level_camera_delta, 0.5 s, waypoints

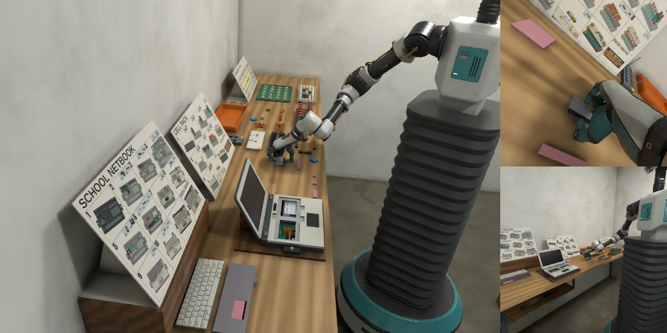R 158 804 1437, 0 100 0, -99 0 14, 21, tips 17 21 107, 17 71 108, 6 44 66, -10 41 59, -21 41 53. Base. Camera 810, 2 50 87, 100 -3 0

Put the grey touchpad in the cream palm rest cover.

R502478498500500500485t500508497i501491497m500501497r500501498l500501498
